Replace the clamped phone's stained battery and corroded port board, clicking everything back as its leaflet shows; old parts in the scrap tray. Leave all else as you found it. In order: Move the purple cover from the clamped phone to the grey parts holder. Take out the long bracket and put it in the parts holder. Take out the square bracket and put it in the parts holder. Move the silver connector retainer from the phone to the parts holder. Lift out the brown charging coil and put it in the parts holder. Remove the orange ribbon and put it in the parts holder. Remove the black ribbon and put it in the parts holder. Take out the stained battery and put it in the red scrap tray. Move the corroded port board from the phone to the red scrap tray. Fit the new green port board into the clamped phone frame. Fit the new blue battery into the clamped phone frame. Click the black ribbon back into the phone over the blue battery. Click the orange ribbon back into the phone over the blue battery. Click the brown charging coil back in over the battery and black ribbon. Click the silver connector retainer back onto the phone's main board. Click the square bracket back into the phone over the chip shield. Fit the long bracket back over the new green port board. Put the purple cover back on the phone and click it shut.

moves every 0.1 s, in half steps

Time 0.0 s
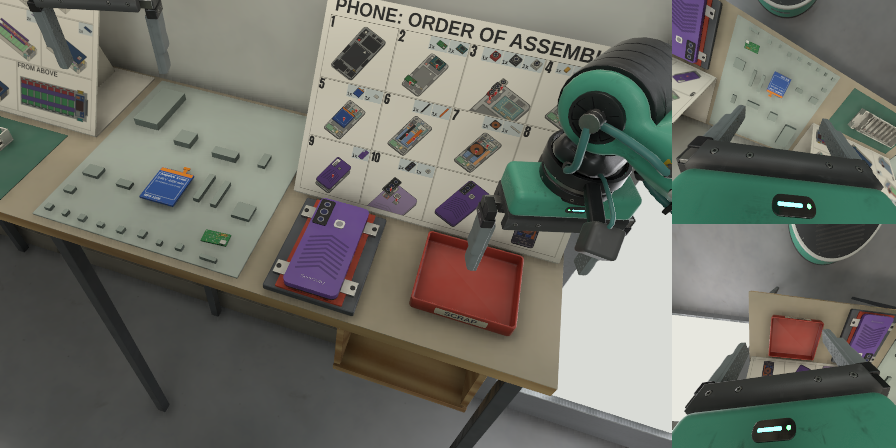C550 R558609327500600499400500501110e617570257 L436591386500600499400500501110e365548327

R499498498 L499498498
L505502495
L517508490
L533516484500502500500
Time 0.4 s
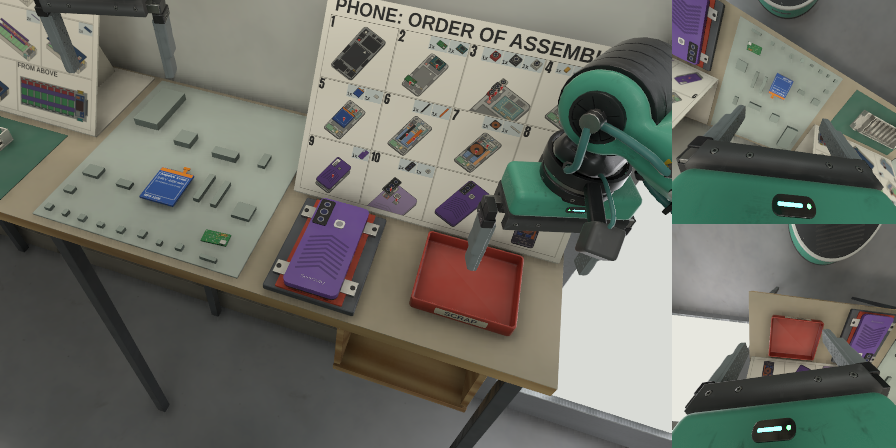C550 R558609327500600499400500501110e617570257 L439593385500600499400500501110e366548328

L547522479500506500486
L560530474500508500500
L572536469501510498500e544508515
L579542465501512498500
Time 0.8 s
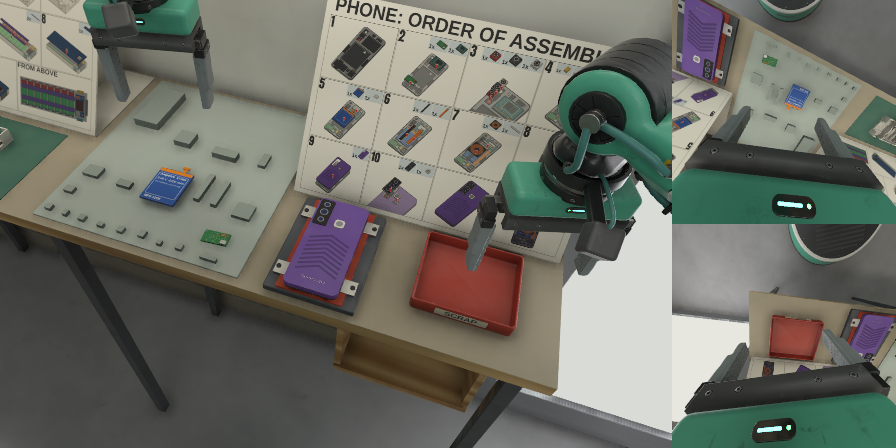C550 R558609327500600499400500501110e617570257 L454600379500600499400500508096e373550331

L581542465502510501500
L578542469500510500500
L578542469501510498500e560516516
L577544466501512498500e561516514
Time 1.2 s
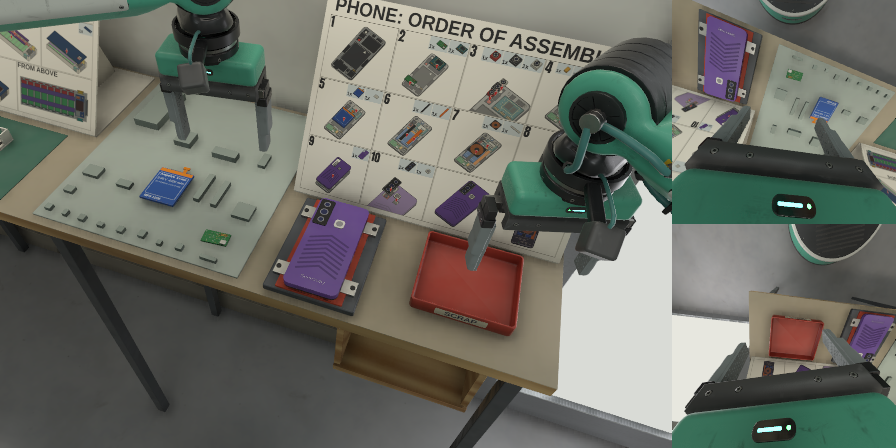C550 R558609327500600499400500501110e616570257 L472610373500600500401500515096e385553334

L577544466500512500500e563520512
L576546468500510500500e567524511
L576548468501510498500e566526509
L574550468501510498500
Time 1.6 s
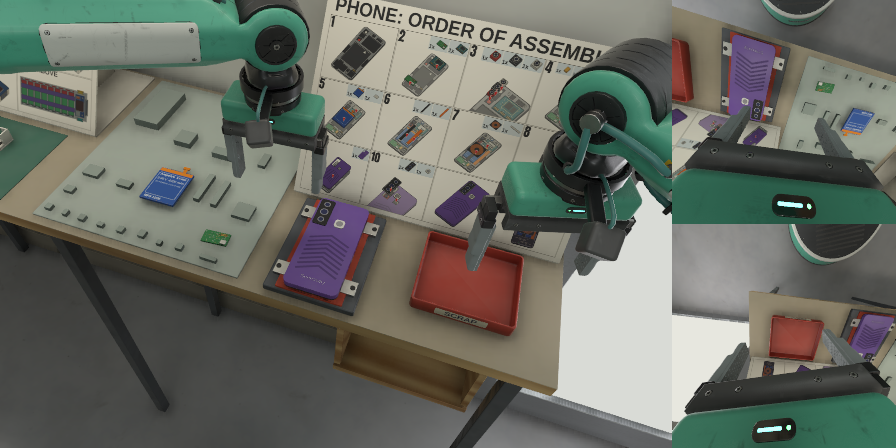C550 R558609327500600499400500501110e616570257 L489620366500600499403500524096e399557336

L572552469500510500500
L565552473502510499500
L551548478502508499500
L531538485501506498500
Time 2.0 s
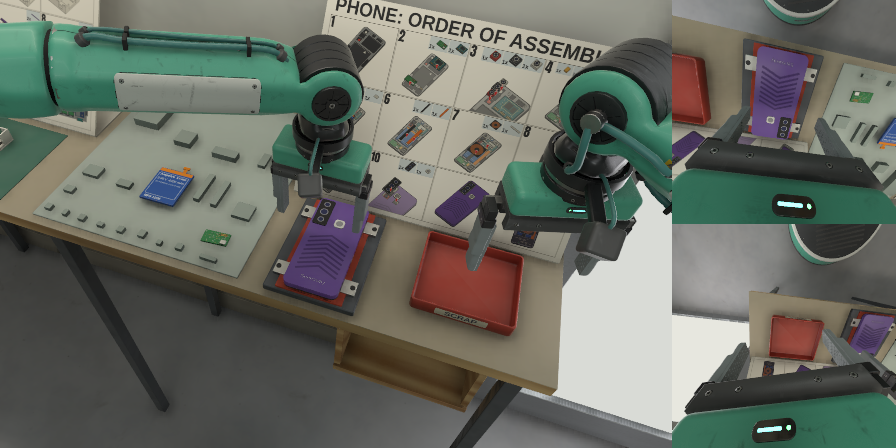C550 R558609327500600499400500501110e616570257 L502632361500600500405500530096e412564337

L517530490
L505518495e515508500
L501508496
hold
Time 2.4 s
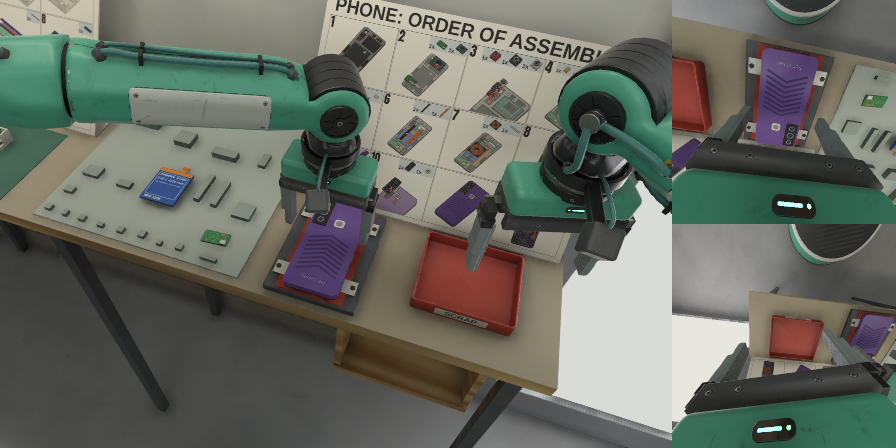C550 R558609327500600499400500501110e616570257 L504635360500600500405500531096e414566337

L499500498
hold
hold
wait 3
L497496497
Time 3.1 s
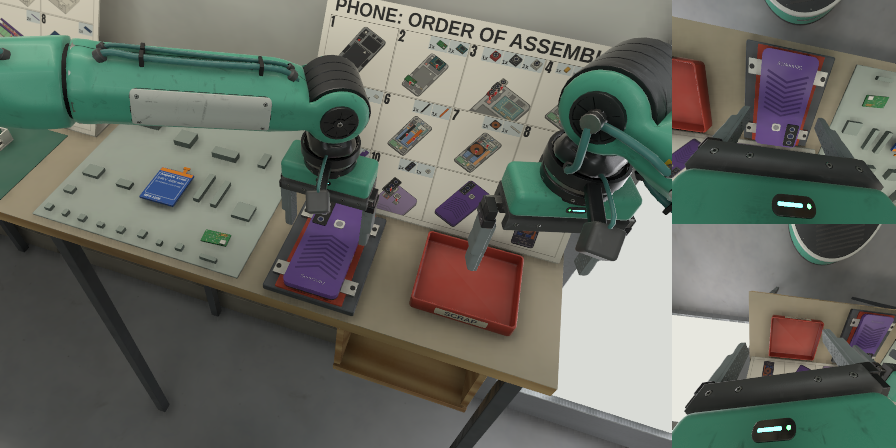C550 R558609327500600499400500501110e616570257 L504636360500600500405500531096e414567337

L495496495
hold
hold
L498498499500500500494
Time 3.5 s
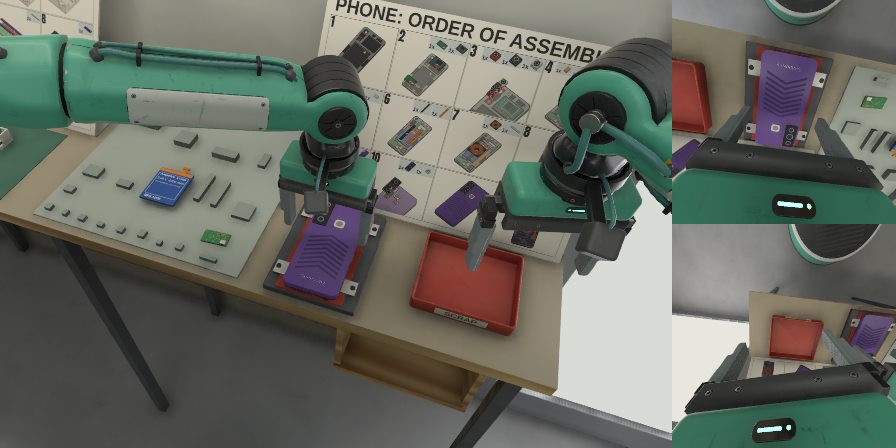C550 R558609327500600499400500501110e616570257 L504635360500600500405500531096e414566337

L501504498
L501512496
L501520496
L501522496
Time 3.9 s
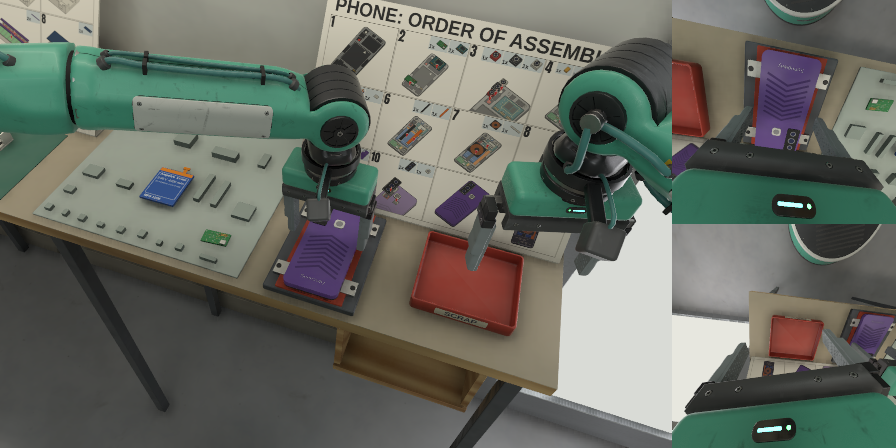C550 R558609327500600499400500501110e616570257 L504639359500600500405500531090e414568338

L501518496
L501514498500500500500
L501510498
L499508498
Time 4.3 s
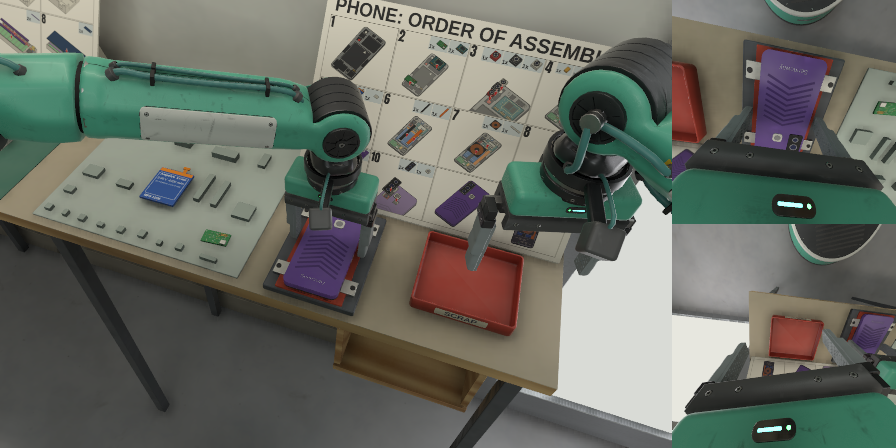C550 R558609327500600499400500501110e616570257 L505642359500600500405500531090e415570338

L499506498
hold
hold
L499498498500500500460
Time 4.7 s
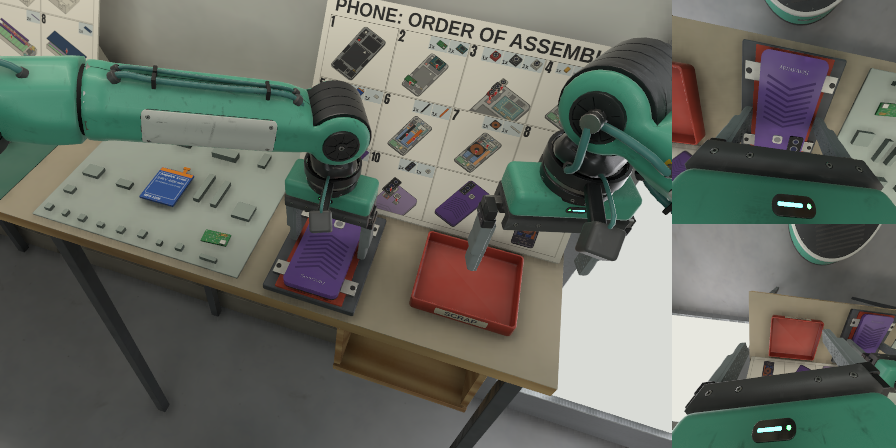C550 R558609327500600499400500501110e616570257 L505643359500600500405500531090e415571338

L499498498500500500460
L497498497500500500460
L499498498500500500490
L499498498500500500490
L499498498500500500490
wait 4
L497494497
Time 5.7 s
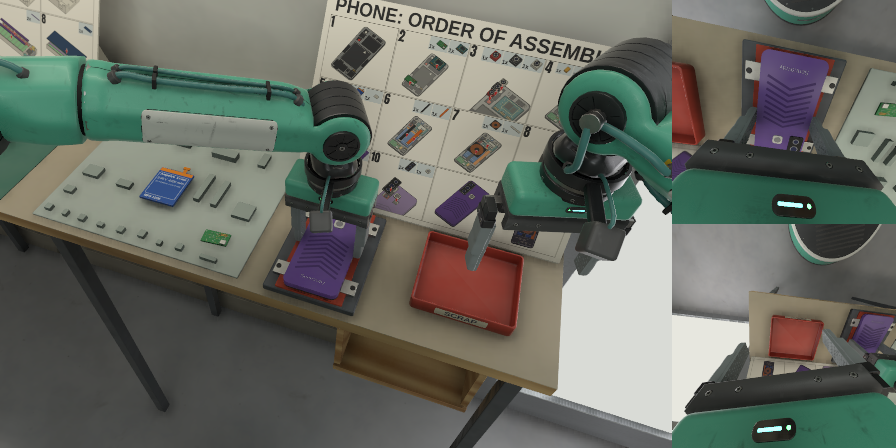C550 R558609327500600499400500501110e616570257 L505643359500600499405500531077e415571338

L497488497
L497480497
L494476498
L484476506
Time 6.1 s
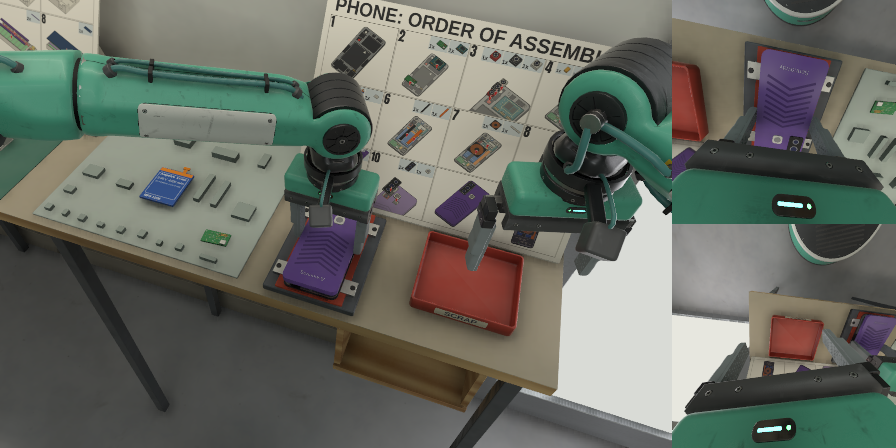C550 R558609327500600499400500501110e616570257 L504640359500600499405500531077e415569338

L469474515e479484501
L450478524e462484503
L432482532
L418488539
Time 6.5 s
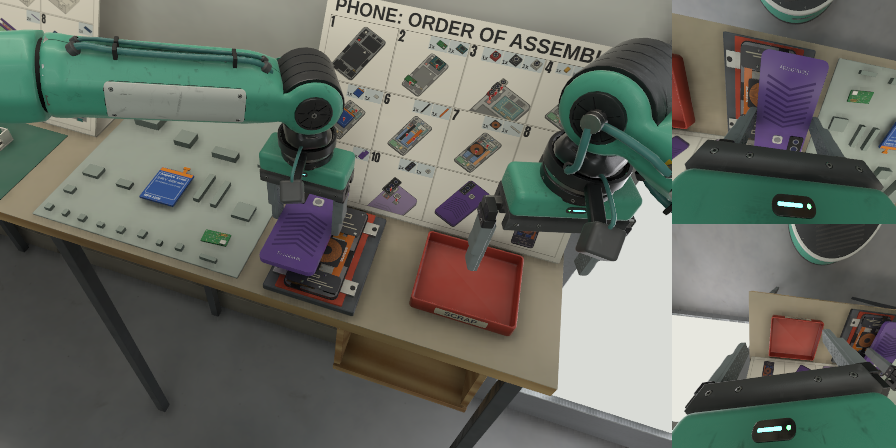C550 R558609327500600499400500501110e616570257 L495636364500600499405500531077e406566339

L408490544
L406494544e429500502
L406496544e432500499
L408496544e435502496
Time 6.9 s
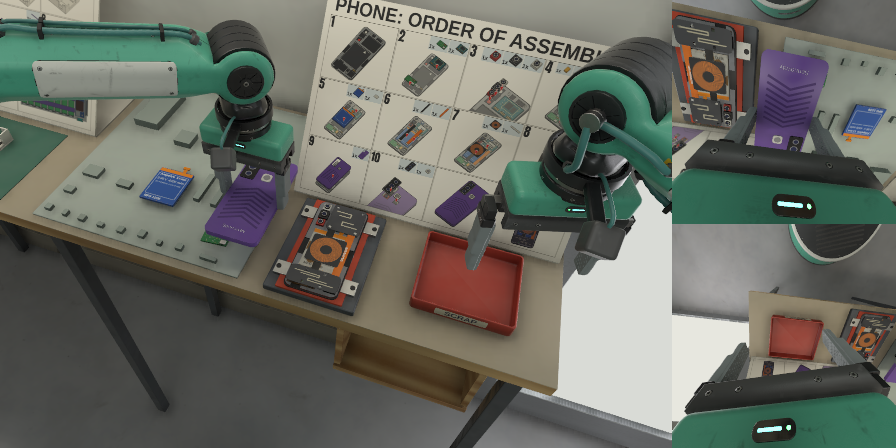C550 R558609327500600499400500501110e616570257 L475635374500600499405500531077e389566339

L408498544e437504494
L407500546
L406502546
L406504544
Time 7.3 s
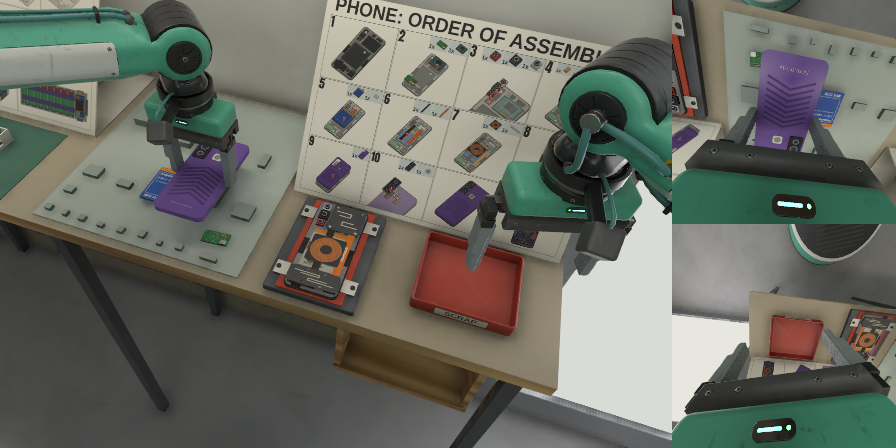C550 R558609327500600499400500501110e617570257 L455635385500600499405500531077e375568338

L406504544e449508489
L408506544e455506488
L407506546
L407510546
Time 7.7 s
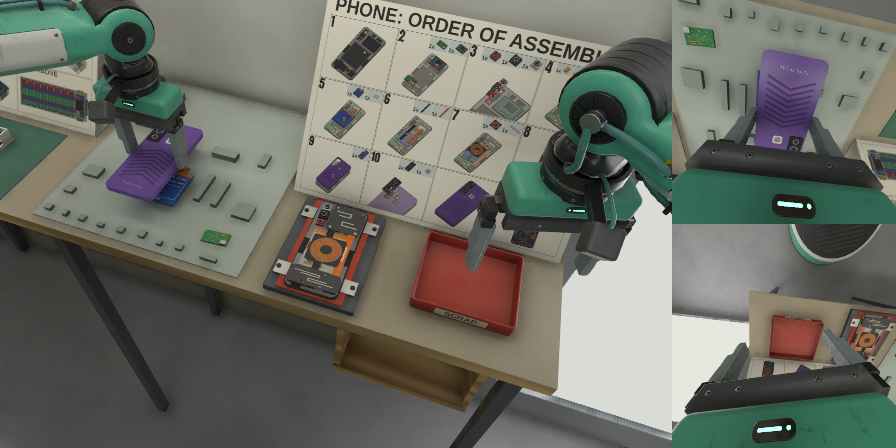C550 R558609327500600499400500501110e617570257 L435637395500600499405500531077e364570335

L410510545
L420512537e475514493
L435512529e483512495
L453512521e490510497
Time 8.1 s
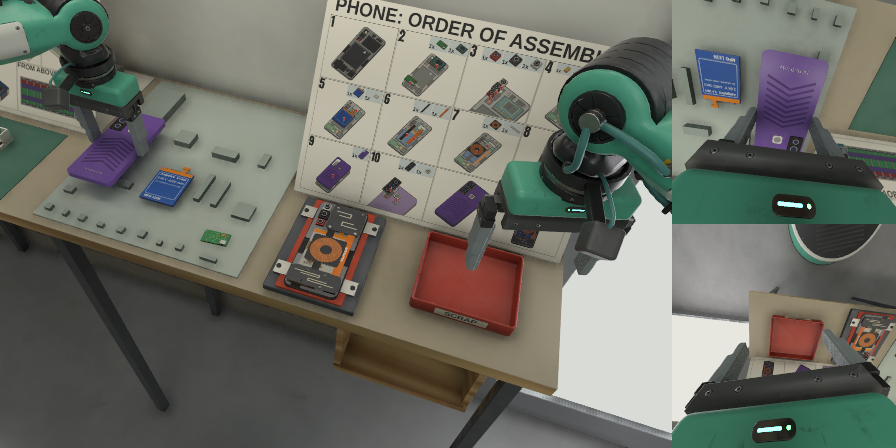C550 R558609327500600499400500501110e617570257 L417640403500600499405500531077e357573333

L472512513
L486506507
L494502500
L497500497
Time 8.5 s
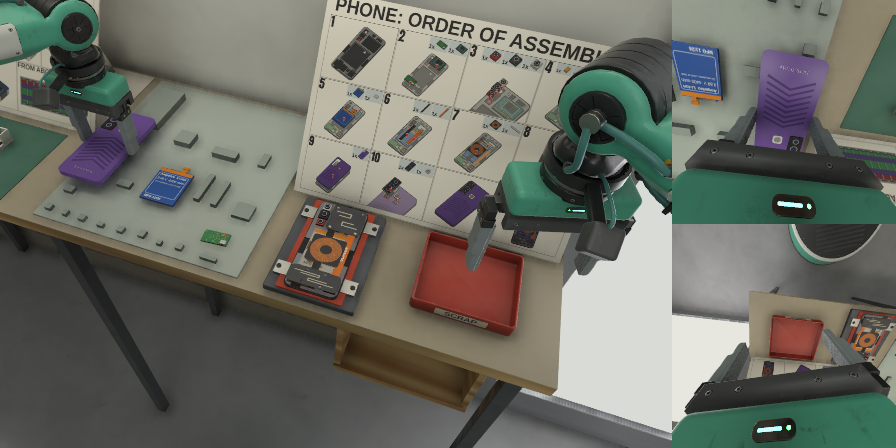C550 R558609327500600499400500501110e617570257 L414642406500600499405500531077e356574333

hold
hold
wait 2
L498506499
L498514499
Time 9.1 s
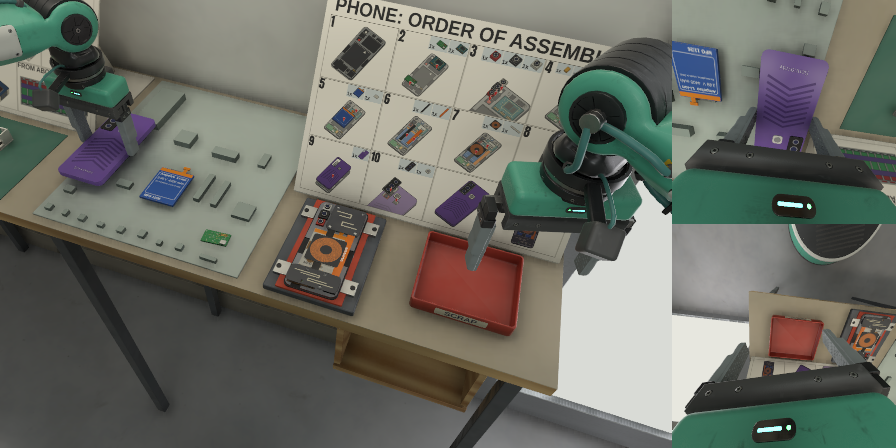C550 R558609327500600499400500501110e617570257 L414643406500600499405500531077e356575333

L499516498501500498500
L499514498
L498510499
L498508499
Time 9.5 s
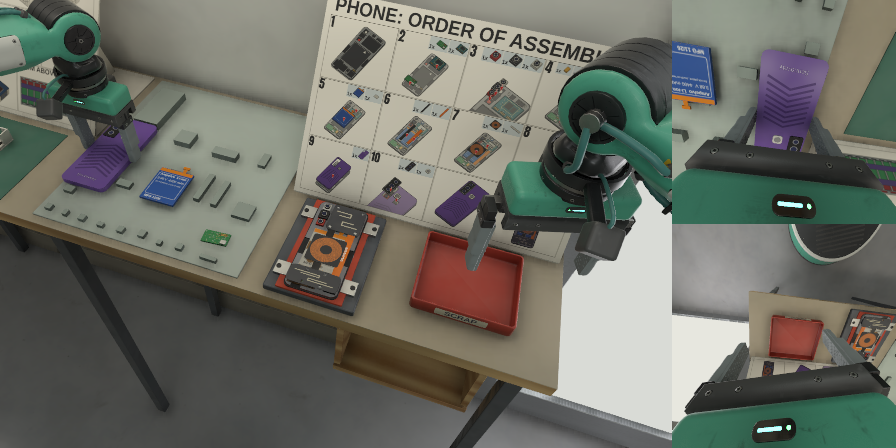C550 R558609327500600499400500501110e617570257 L413646406500600499405501531077e356577333

L501504498
L499502498500500500510
L499500498500500500507
hold
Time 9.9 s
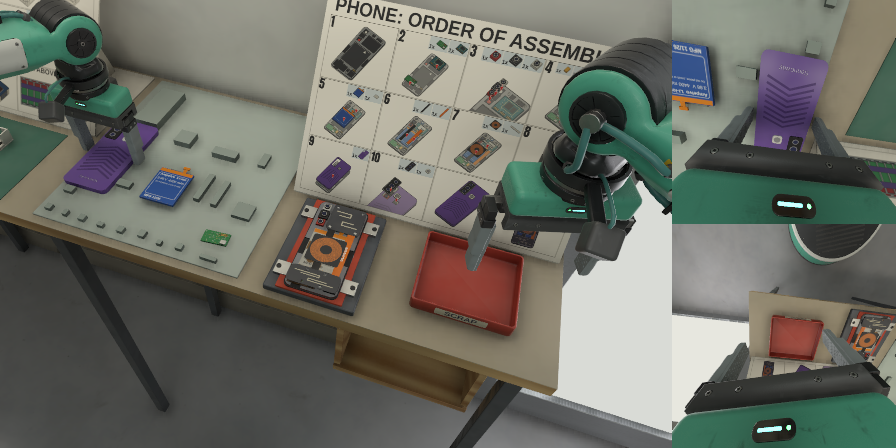C550 R558609327500600499400500501110e617570257 L414647406500600499405501531084e356577334

hold
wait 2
L499492498
L501484496
L509476488
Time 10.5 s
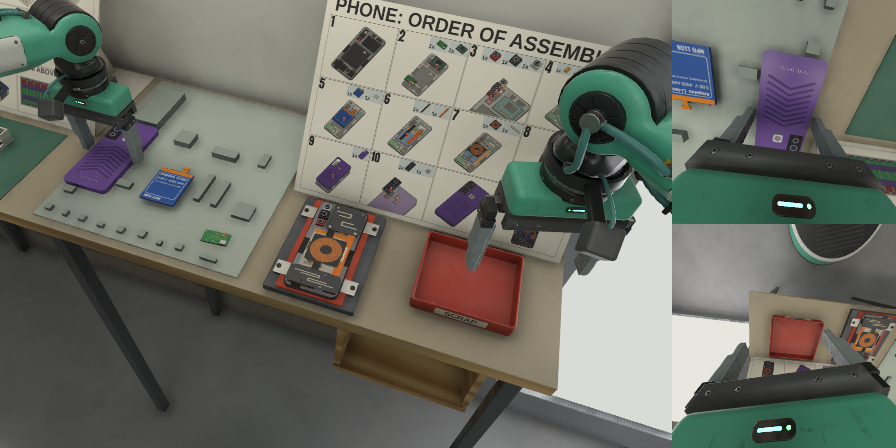C550 R558609327500600499400500501110e617570257 L414646406500600499405501531084e356577333

L524474479
L544474466
L560476453500500500496e518476503
L573480442
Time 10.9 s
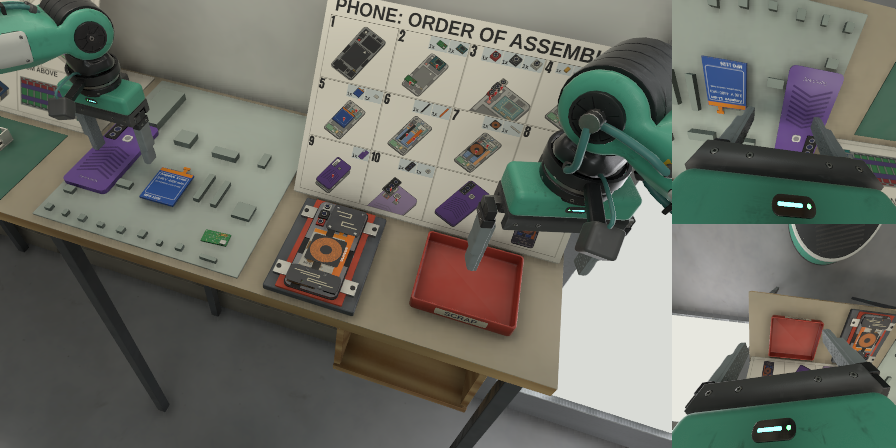C550 R558609327500600499400500501110e617570257 L423641399500600499405501531080e358572333

L580484438
L583488435
L585488435e541484511
L585490435
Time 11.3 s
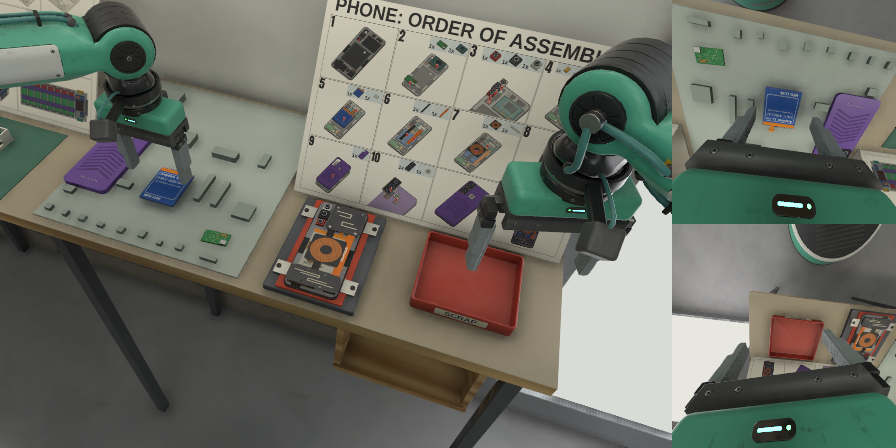C550 R558609327500600499400500501110e617570257 L441638386500600500405500530080e364569335

L585490435
L583494435
L585494435e559488511
L583496437e563488510
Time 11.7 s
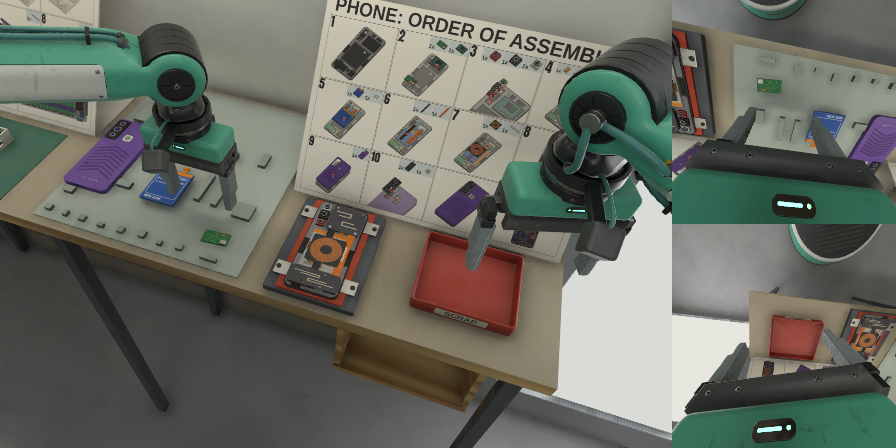C550 R558609327500600499400500501110e617570257 L461636372500600500405500530080e375566337

L583496435e566492509
L585498435e570496508
L585498435e575494505
L585502435
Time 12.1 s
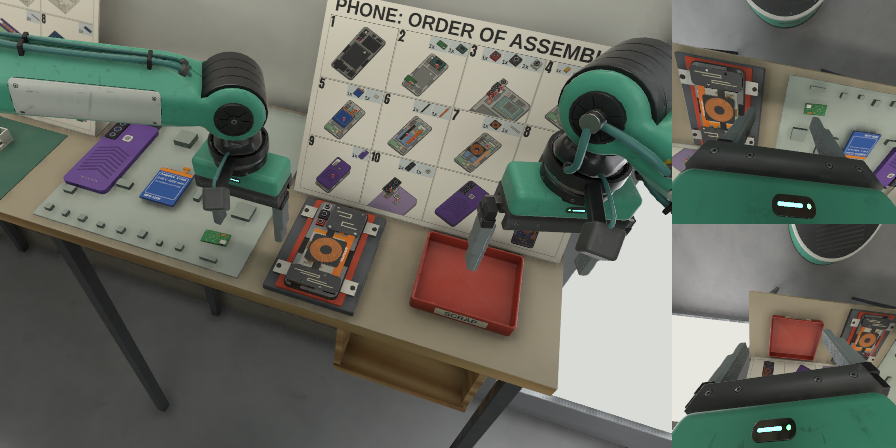C550 R558609327500600499400500501110e616570257 L480636358500600500405500530080e390563338

L581504436
L570506444
L560508453
L542508467500500500500
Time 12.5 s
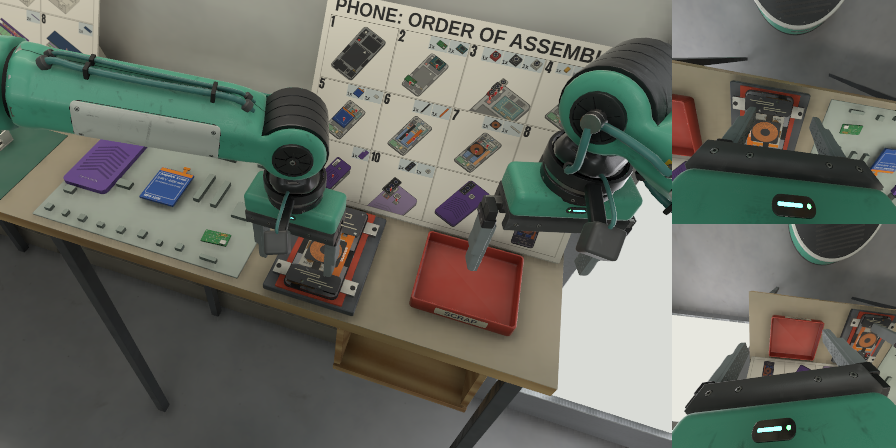C550 R558609327500600499400500501110e616570257 L496638346500600500405500530080e405564338

L526508480
L511506488
hold
L499500498
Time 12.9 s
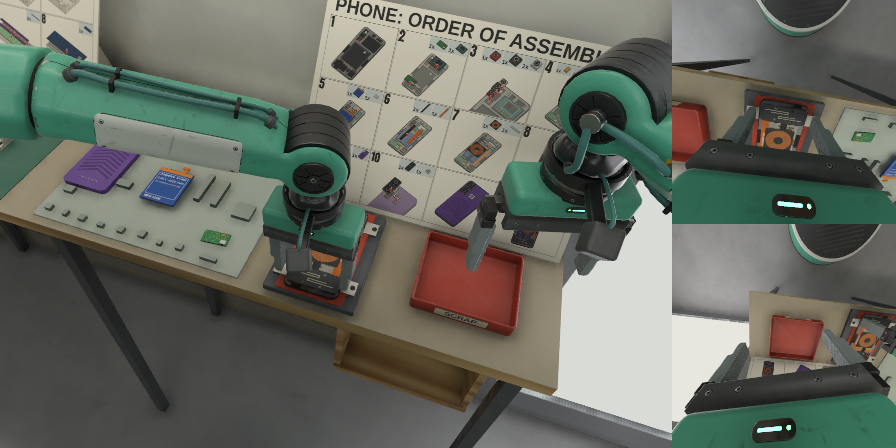C550 R558609327500600499400500501110e616570257 L499639343500600499405500530080e409565338

hold
hold
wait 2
L498506499e504500499
L499512502
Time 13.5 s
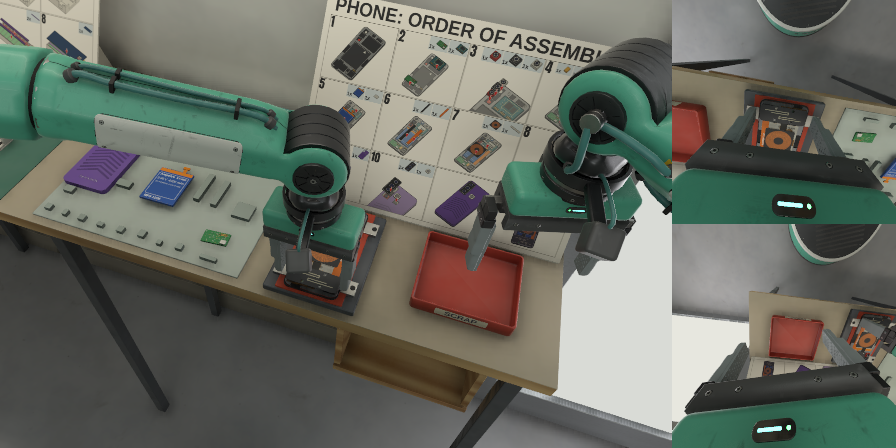C550 R558609327500600499400500501110e616570257 L500640344500600499405500530080e409565338

L500512500
L499508498
L499506498
hold
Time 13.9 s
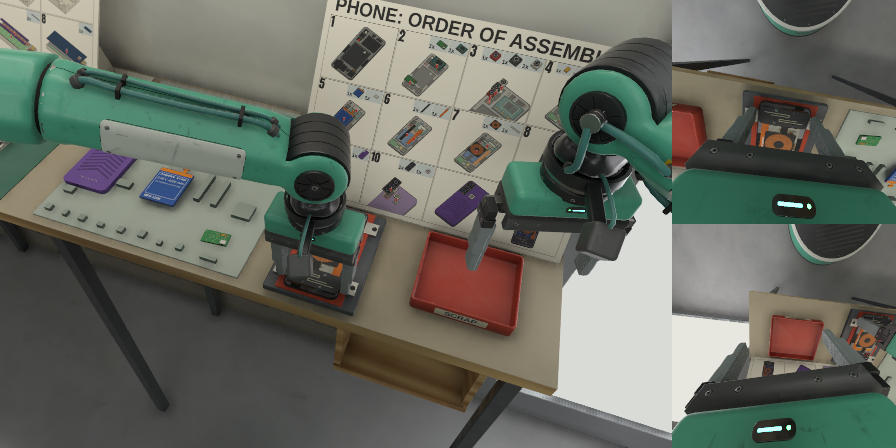C550 R558609327500600499400500501110e616570257 L500643344500600499405500530080e409566338

hold
L498498499500500500460
L498498499500500500460
L499498498500500500460
